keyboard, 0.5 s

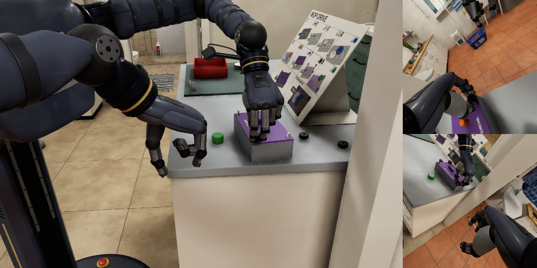R -46 280 449, 0 100 0, 90 0 43, 27, tips 15 17 124, 15 75 125, 6 43 74, -10 41 66, -21 39 59. L 107 334 656, 0 100 0, -15 0 99, 14, tips 13 -32 124, 24 -60 126, 6 -62 125, -10 -40 60, -21 -40 55. Base. Camera 1286, -2 45 89, 100 4 0

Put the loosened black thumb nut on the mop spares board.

R> x1 L> a1 s1 q41 x14 thumb 2 -1 0 ring 0 -1 -2 little -1 -1 -3
